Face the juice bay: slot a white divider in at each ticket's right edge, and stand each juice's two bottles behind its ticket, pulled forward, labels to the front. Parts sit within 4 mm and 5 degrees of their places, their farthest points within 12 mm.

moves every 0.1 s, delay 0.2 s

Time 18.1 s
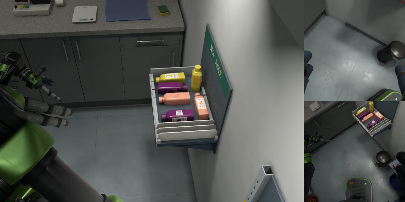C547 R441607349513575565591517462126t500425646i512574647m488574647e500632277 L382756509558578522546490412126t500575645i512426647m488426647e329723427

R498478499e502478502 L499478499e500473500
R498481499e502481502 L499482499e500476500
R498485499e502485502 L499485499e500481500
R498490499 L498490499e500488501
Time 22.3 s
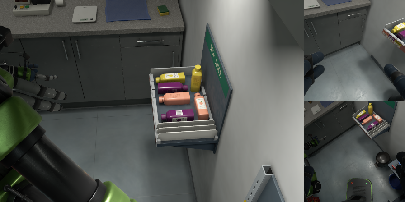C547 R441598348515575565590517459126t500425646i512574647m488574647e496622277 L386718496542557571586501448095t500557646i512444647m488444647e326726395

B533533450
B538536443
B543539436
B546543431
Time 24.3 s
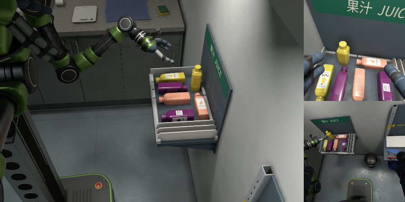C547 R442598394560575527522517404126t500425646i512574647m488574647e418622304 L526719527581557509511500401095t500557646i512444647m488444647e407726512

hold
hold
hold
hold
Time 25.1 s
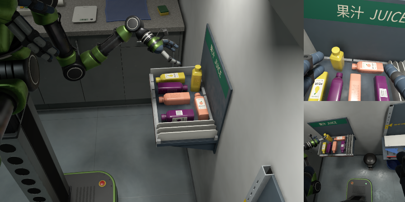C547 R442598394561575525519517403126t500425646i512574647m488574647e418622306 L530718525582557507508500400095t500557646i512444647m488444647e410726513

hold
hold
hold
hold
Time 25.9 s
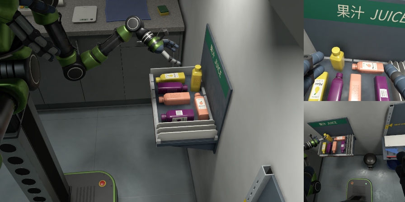C547 R443598395561575525519517403126t500425646i512574647m488574647e417622306 L530718525582557507508500400095t500557646i512444647m488444647e411726513

L499544491499502518500
L497558488499502518500
L495564486499501515500
L493566486499500510500
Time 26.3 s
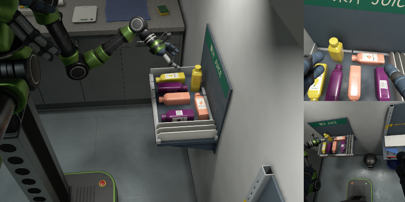C547 R442598395561575525519517403126t500425646i512574647m488574647e417622306 L530729523571571505507501400095t500557646i512444647m488444647e414725514

L491567486499500506500
L490568487499500502500
L491567490500499499500
L493562493500499497500
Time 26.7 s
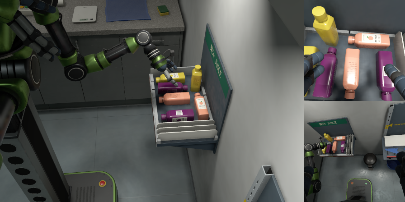C547 R443598395561575525519517403126t500425646i512574647m488574647e417622306 L528751518562579504506501400095t500557646i512444647m488444647e410726512

L495553496500499497500
L497535498
L497518500500499499500
hold
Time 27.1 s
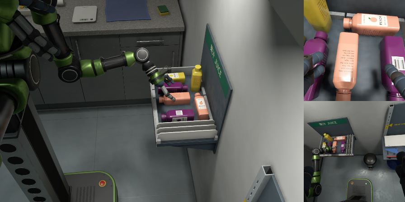C547 R442598395561575525519517403126t500425646i512574647m488574647e417622306 L526771515564577505507500400095t500557646i512444647m488444647e405726511

hold
hold
L499499501
hold
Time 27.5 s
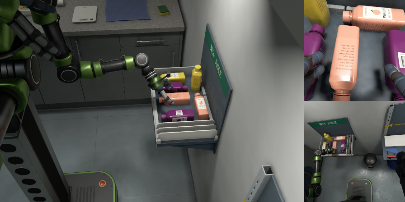C547 R443598395561575525519517403126t500425646i512574647m488574647e417622306 L526774515564577505508500400095t500557646i512444647m488444647e404726511

hold
L501499501
hold
hold
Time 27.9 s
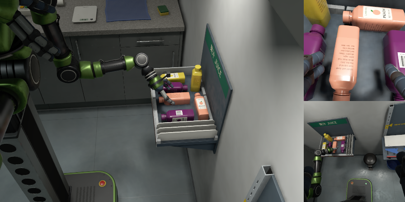C547 R443598395561575525519517403126t500425646i512574647m488574647e417622306 L526774515564577505508500400095t500557646i512444647m488444647e405726511

hold
hold
L498510501
L497520501499501499500
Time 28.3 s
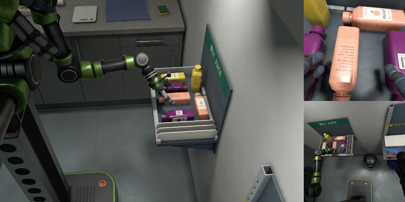C547 R442598395561575525519517403126t500425646i512574647m488574647e417622306 L526774515564577505508500400095t500557646i512444647m488444647e405726511

L497528501
L497527501
L498522501
L498516501
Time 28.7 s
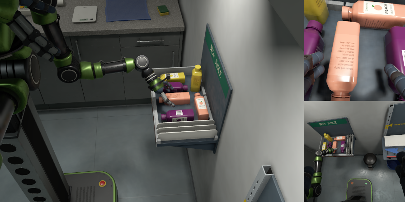C547 R443598395561575525519517403126t500425646i512574647m488574647e417622306 L526781515564576504507500400095t500557646i512444647m488444647e405726511

hold
hold
hold
hold
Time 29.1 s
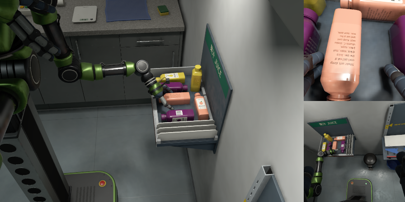C547 R442598395561575525519517403126t500425646i512574647m488574647e417622306 L525785515565576504507500400095t500557646i512444647m488444647e406726511

Lt500492500i500508500m500508500
L499500501t500489500i500512500m500512500
Lt500489500i500512500m500512500
Lt500489500i500499500m500499500
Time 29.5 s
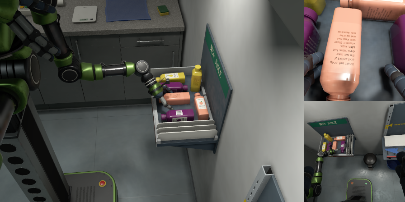C547 R443598395561575525519517403126t500425646i512574647m488574647e417622306 L526785515564576504507500400089t500554646i512448647m488448647e406726511

Lt500489500m500495500
Lt500489500
Lt500488500
Lt500488500
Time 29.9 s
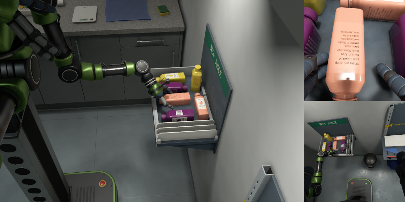C547 R442598395561575525519517403126t500425646i512574647m488574647e417622306 L525785515565576504507500400072t500540646i512450647m488450647e406726511

Lt500497499i500504500m500505500
Lt500490497i500514500m500514500
Lt500497500i500507500m500507500
Li500512500m500511500
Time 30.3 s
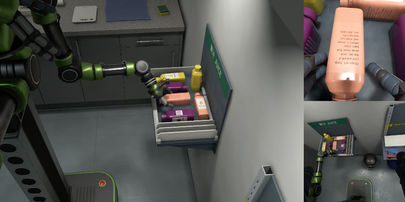C547 R443598395561575525519517403126t500425646i512574647m488574647e417622306 L526785515564576504507500400058t500529645i512453647m488453647e406726511

Lt500496500i500504500m500504500
Lt500485495i500512499m500512499
Lt500475489i500518497m500517497
Li500519497m500518497
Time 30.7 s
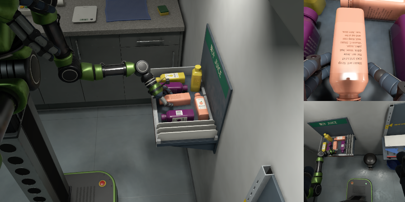C547 R442598395561575525519517403126t500425646i512574647m488574647e417622306 L525785515565576504507499400049t500526645i512459647m488460647e406726511

Lt500476490i500523496m500522496
Lm500523496
L499499501t500478492
hold
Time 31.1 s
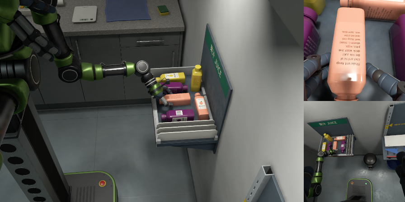C547 R443598395561575525519517403126t500425646i512574647m488574647e417622306 L526786515564576504507500400045t500521643i512459647m488460647e406726511

hold
L499492501
L499485501499499501500
L499480501497497505500
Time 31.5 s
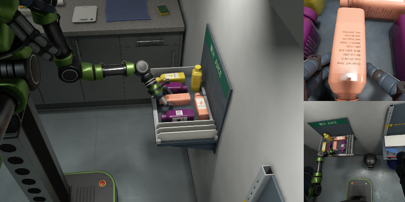C547 R442598395561575525519517403126t500425646i512574647m488574647e417622306 L526785515564576504507500400045t500522644i512460647m488461647e406726511

L500479501493494509500
L500477500491492513500
L500477500489490515500
L500478500488490516500
